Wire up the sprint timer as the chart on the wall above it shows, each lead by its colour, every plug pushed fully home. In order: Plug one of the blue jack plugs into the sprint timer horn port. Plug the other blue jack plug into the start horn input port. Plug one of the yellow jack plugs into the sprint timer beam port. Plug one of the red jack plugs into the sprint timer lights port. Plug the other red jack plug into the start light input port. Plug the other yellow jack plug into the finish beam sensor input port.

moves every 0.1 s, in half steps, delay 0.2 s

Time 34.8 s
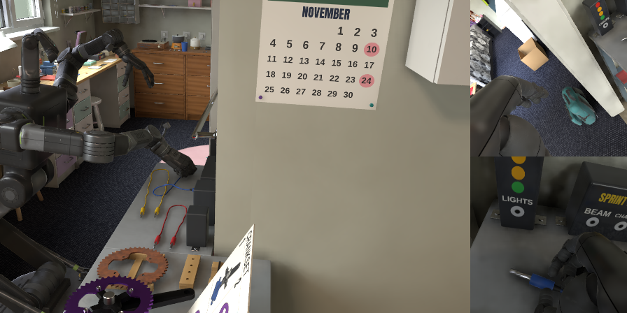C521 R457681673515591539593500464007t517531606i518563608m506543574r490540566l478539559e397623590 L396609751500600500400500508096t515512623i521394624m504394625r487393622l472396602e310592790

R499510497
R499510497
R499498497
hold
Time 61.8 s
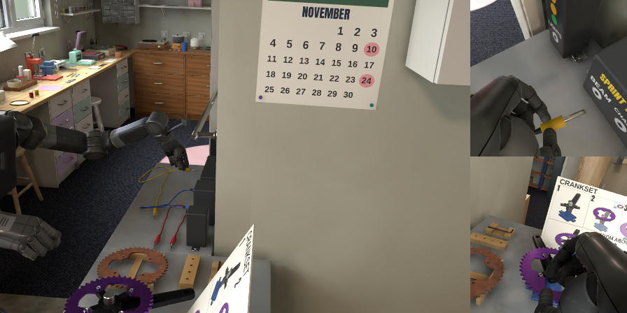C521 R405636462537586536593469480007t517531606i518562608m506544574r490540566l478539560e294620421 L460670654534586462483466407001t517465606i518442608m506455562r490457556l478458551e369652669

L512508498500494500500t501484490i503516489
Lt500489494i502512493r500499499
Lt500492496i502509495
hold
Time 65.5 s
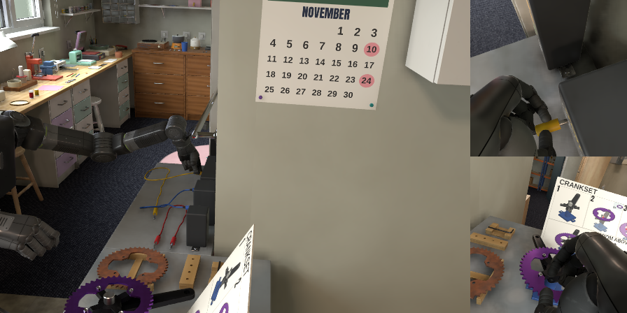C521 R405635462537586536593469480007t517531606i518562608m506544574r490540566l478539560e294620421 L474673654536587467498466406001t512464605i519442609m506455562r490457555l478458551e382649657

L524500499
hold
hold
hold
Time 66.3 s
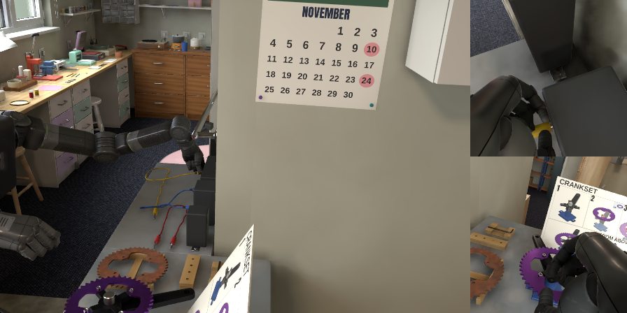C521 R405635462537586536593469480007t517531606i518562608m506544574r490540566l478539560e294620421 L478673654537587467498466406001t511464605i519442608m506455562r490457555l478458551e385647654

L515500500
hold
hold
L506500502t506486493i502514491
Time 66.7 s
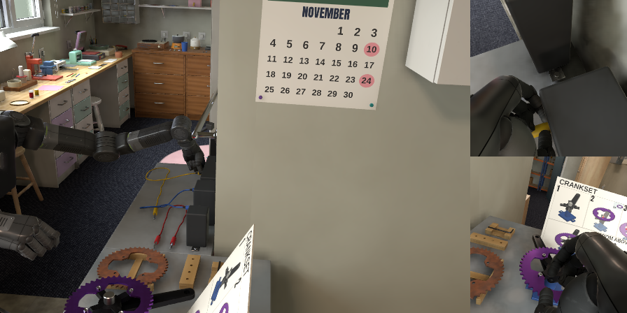C521 R405635462537586536593469480007t517531606i518562608m506544574r490540566l478539560e294620421 L478673654536587467498466406001t511464605i519442609m506455562r490457555l478458551e386647653

L499500502t502495498i501505497
L499500502t499501500i499500500e496496509
L497498501t499502500i499499500
L484500502502500501500t499502501i499498500
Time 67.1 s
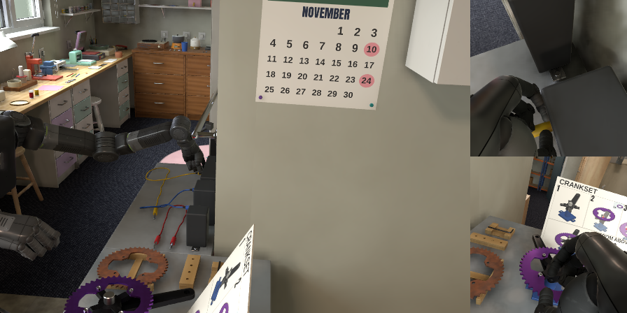C521 R405635462537586536593469480007t517531606i518562608m506544574r490540566l478539560e294620421 L478673654537587467498466406001t512465605i519442609m506455562r490457555l478458551e385647654

L469500502t500503501i500497500
L460500503t500503501i499497499
L461498506t500503499
L466498503t502500499i499498499m500501504r500502504l500501503
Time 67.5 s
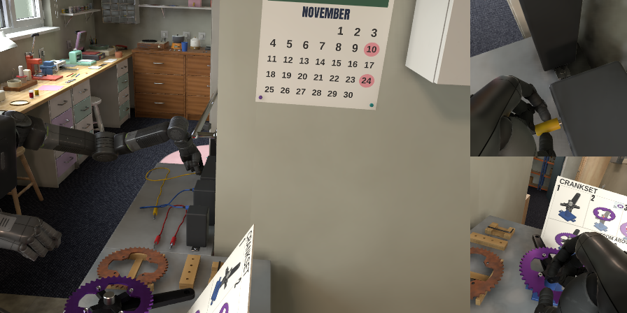C521 R406636462536586536593469480007t517531606i518562608m506544574r490540566l478539560e294620421 L475673654537588468498467406005t511468606i519439609m506455562r490457555l478458551e383648657

L471498503t504499500m500501506r500501503
L482498501t505499501m500499507r500502507l501502506
Lt504500501m500500506r500501504l501501504
Lm500500505l500500503
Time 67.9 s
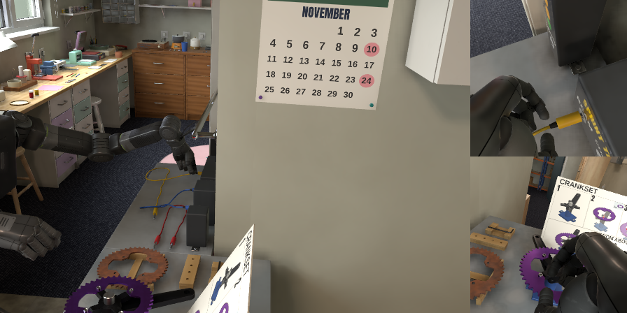C521 R405636462537586536593469480007t517531606i518562608m506544574r490540566l478539560e294620421 L468673654537587468498467406007t514469606i518437608m506456568r490458559l478460554e377651662

Li500501500m500500502r500500502l500500502
Lt501500500m500500502r500500502
L501498498m500500502r500500502
L505498498r500500502l501500501
L510498497
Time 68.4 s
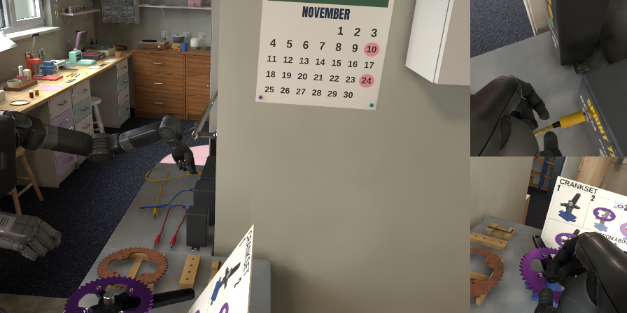C521 R405636462537586536593469480007t517531606i518562608m506544574r490540566l478539560e294620421 L468673654537587468498466406007t517469607i518437608m506456573r490459564l478460558e377651662

L516498498
L518498499498500499500r500501501l500501501
L519500497
L517498496
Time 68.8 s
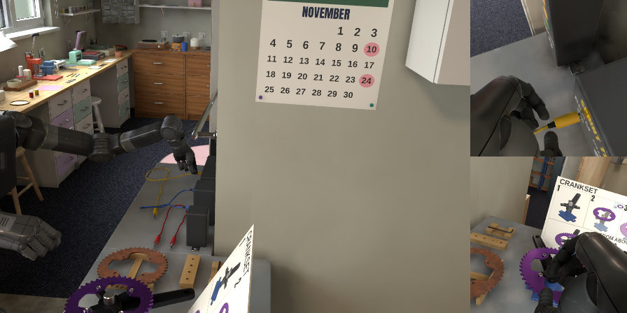C521 R405636462537586536593469480007t517531606i518562608m506544574r490540566l478539560e294620421 L470673654537587468498466406007t517469607i518437608m507456574r490459565l479460559e380650660

L512498496500500500500
L507498499
hold
hold
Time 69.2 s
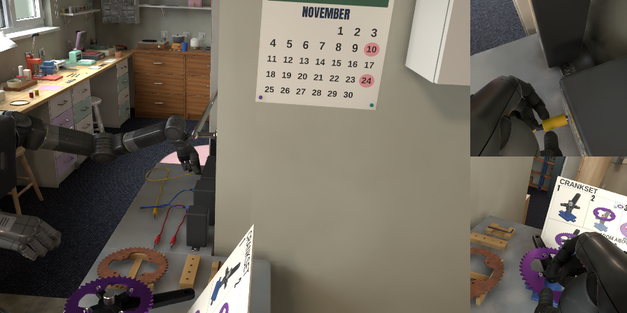C521 R406636462537586536593469480007t517531606i518562608m506544574r490540566l478539560e294620421 L473673653537587467498466406007t517469607i518437608m507456574r490460566l478461560e382649658

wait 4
L498498499
hold
hold
hold
Lt500495500
hold
hold
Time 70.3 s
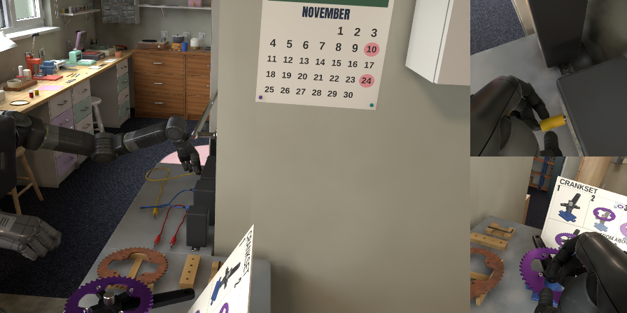C521 R406636462537586536593469480007t517531606i518562608m506544574r490540566l478539560e294620421 L474673653537587467498466406007t517469607i518437608m507456574r490460566l478461560e382649657

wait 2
Lt500503500
Lt501497497i501507497m500500499r500500499l501499499
Lt502490493i503513493m500500497r500500497l501500497
L497498501t502484490i503517490l501500497
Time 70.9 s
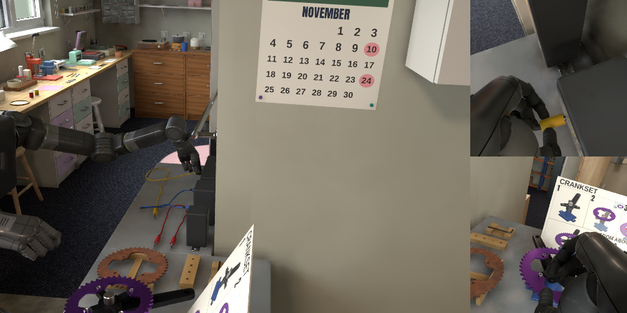C521 R406636462537586536593469480007t517531606i518562608m506544574r490540566l478539560e294620421 L474673653537587467498466406003t517465607i518437608m507456574r490460566l478461560e382649657

Li503514492m500500497r500500497l501500497
Lt501485491i501516491m500500497r500500497l501500497
Lm500500497
Lt502485491m500500497r500500497l500500498
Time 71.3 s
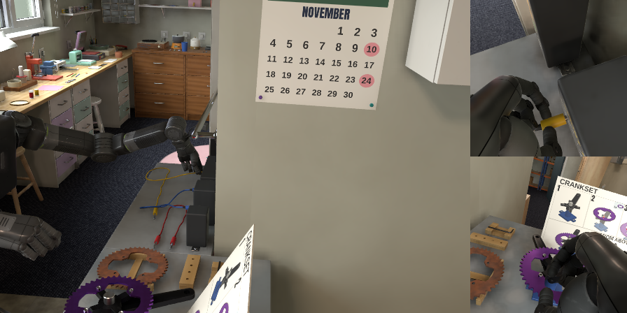C521 R406636462536586536593469480007t517531606i518562608m506544574r490540566l478539560e294620421 L474673653537587467498466406000t518463605i520440607m507456570r490460562l479461556e382649657

Lm500500497r500499497l500500498
hold
Li500517490m500500497r500499498l500499498
L503496499
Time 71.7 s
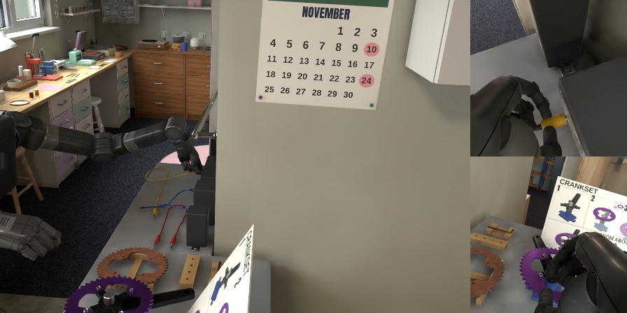C521 R405636462537586536593469480007t517531606i518562608m506544574r490540566l478539560e294620421 L473673653536587467498466406000t519463605i521440608m507456567r490460559l479461553e382649658

hold
L503498499m500499498r500499499l500499499
L504498500
hold
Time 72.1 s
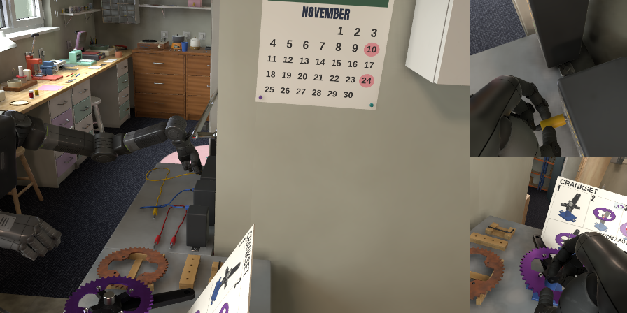C521 R405635462537586536593469480007t517531606i518562608m506544574r490540566l478539560e294620421 L474673653536587467498466406000t518463605i520440608m507455563r490459557l478460552e382649657

L507498499r499499499l500499499
hold
L507498499
hold
L507498499
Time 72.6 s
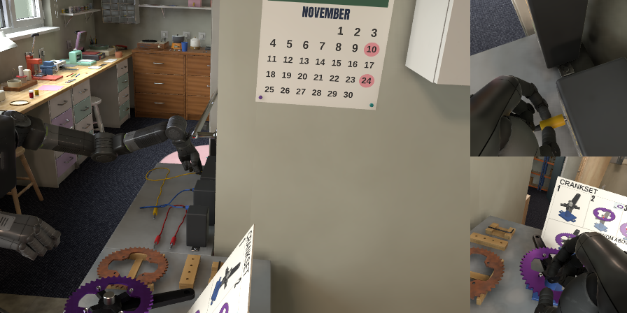C521 R405635462537586536593469480007t517531606i518562608m506544574r490540566l478539560e294620421 L474673653537587467498466406000t517463605i520440608m507455563r490458556l478458551e382649657

L512498498
L516498498
L519498497
L519498497
Lt506485491i502516489r500499500
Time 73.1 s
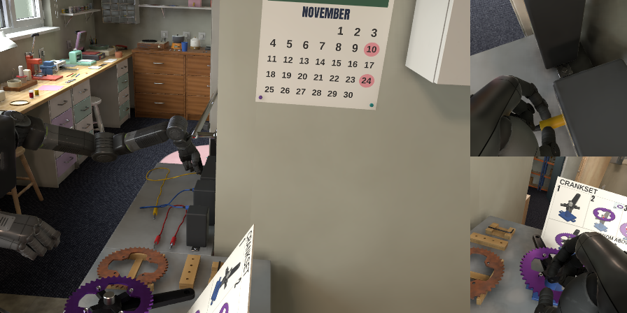C521 R405635462537586536593469480007t517531606i518562608m506544574r490540566l478539560e294620421 L475673653536587468499466406000t516463605i520440608m507455563r490458556l478458551e383648656

L514500497
hold
L512500498
hold
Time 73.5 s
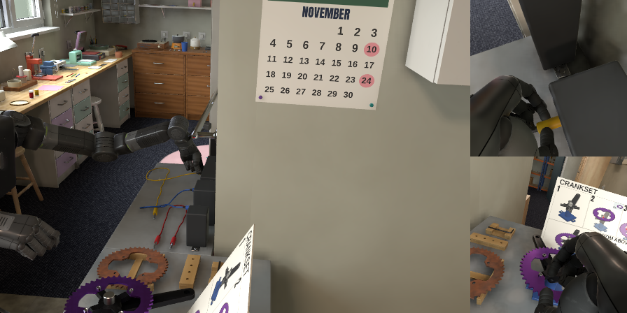C521 R405635462537586536593469480007t517531606i518562608m506544574r490540566l478539560e294620421 L476673653537587468499466406000t515463605i518440608m507455563r490457556l478458551e384648655

L510498497t503492496i501509495
L505498498t499500500i500501500
L503498499t500501500i500499500
Lt500502500i500499500
L498496499t501503500i500498500
L496488500
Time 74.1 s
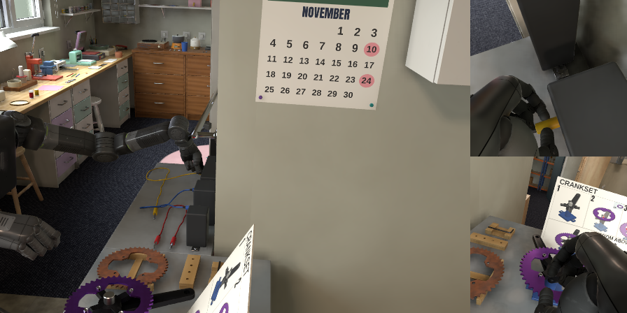C521 R405635462537586536593469480007t517531606i518562608m506544574r490540566l478539560e294620421 L476673653537587467498466406001t515463605i518439608m507455563r490457556l478458551e384648655

L484478498500504500500
L471466492501510498500
L452458476502520496500i500502499e470504537
L436456456505532493500i500502499m500500501r500501501l500500501e460508546
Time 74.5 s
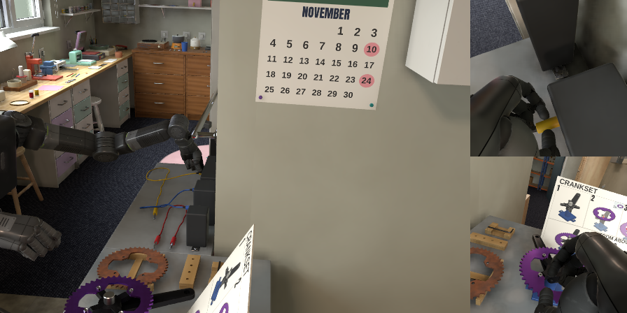C521 R406636462536586536593469480007t517531606i518562608m506544574r490540566l478539560e294620421 L476671653536587467497466406006t516466605i518435609m507455563r490457556l478458551e384648656

L432464433506540491500t501501501m500501505r500502503l500501503
L442476414506546491500t501502501m500501506r500502506l501503504
L462488398506548491500m500500506r500501506l500501504
L476498384506548491500m500500506r500500503l501501502
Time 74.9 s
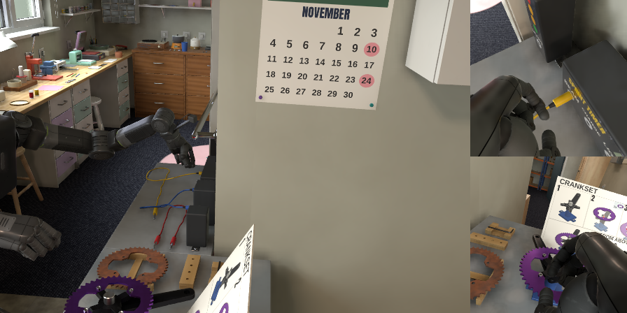C521 R405636462536586536593469480007t517531606i518562608m506544574r490540566l478539560e294620421 L464663644534587463478469408005t516467605i518437607m507455564r490458557l478459552e377649664

L485502377506548491500t501501500m500500505r500500502l500500502
L486504375506548491500m500501504r500500502e516514472
L487504378506548491500l500500502e518510471
L486504380504548491500r500500502
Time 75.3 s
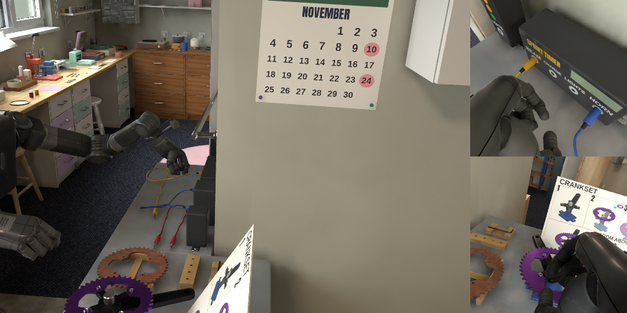C521 R405636462537586536593469480007t517531606i518562608m506544574r490540566l478539560e294620421 L458662622526587457447476419006t517468606i518437607m507456572r490459562l478461556e376653662

L487504378504548491500r500500502l501500502
L487504378505546489500
L488502376506546490500l501500502
L485504377506548490500
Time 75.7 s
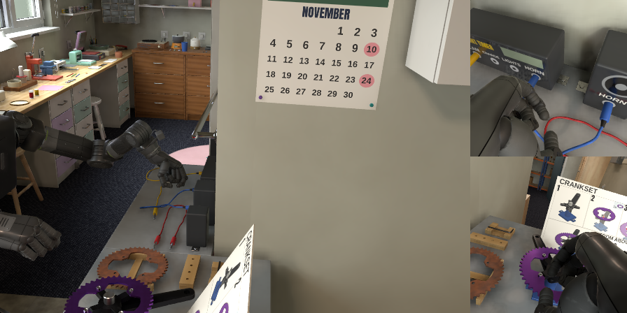C521 R405636462537586536593469480007t517531606i518562608m506544574r490540566l478539560e294620421 L455663597516587454422482440006t518469606i518437607m507457574r490459565l478461558e380656655

L487504378506548491500e527500449
L486504380504546491500e528496447
L489510390505546489500
L490522407505546489500
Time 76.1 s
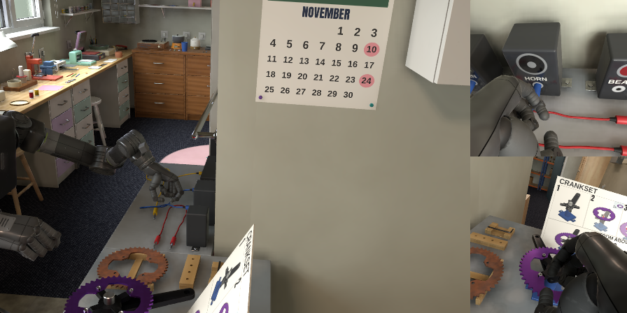C521 R405636462537586536593469480007t517531606i518562608m506544574r490540566l478539560e294620421 L452664569506589454405491471006t518469606i518437607m507457574r490459566l479461559e387657641

L492536436506542491500
L495548465503532493500
L498548488502522496500
L500534500
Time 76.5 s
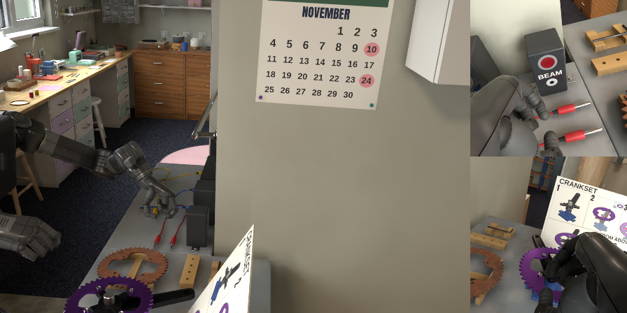C521 R405636462537586536593469480007t517531606i518562608m506544574r490540566l478539560e294620421 L451668553499590457400498498006t518469606i518437607m507457574r490459566l479461559e389658635

L499516502
hold
L499500502
hold
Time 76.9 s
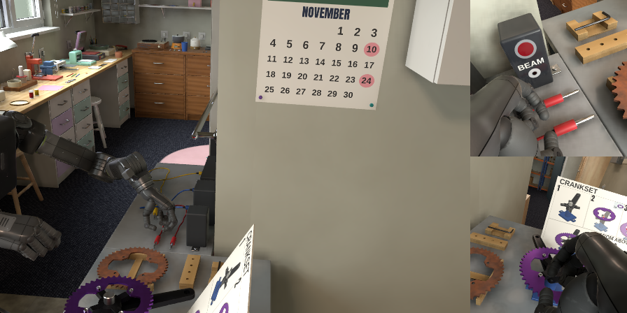C521 R406636462537586536593469480007t517531606i518562608m506544574r490540566l478539560e294620421 L450676551496591458400499508006t518469606i518437607m507457574r490459566l479461559e387661636

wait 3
L498498504
hold
hold
L499496502
